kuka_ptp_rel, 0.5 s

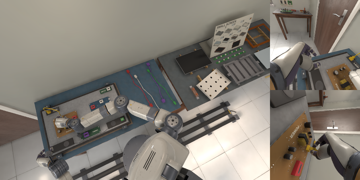R joints 70 -6 -87 58 13 -48 17, 712 146 72, 67 -29 -69, 50 86 11, 1, tips 16 35 124, 16 57 125, 7 45 64, -10 43 57, -21 41 52. L joints 20 43 -13 116 15 -78 98, 608 337 143, 59 -35 -73, -52 -86 -1, 17, tips 16 -25 125, 15 -69 125, 6 -44 74, -10 -40 66, -22 -39 60. Torso joints 663. Base. Camera 203 11 1166, 18 -32 -93, -81 -59 4

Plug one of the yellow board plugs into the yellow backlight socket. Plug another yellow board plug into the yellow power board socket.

R: PTP_REL {A1 -0.91, A2 -0.52, A3 -0.12, A4 -1.23, A5 -1.07, A6 -0.18, A7 0.76}
R: GRIP(0.0)
L: PTP_REL {A1 0.23, A2 -0.08, A3 -0.09, A4 -0.09, A5 0.01, A6 -0.13, A7 -0.07}
L: GRIP(16.2)
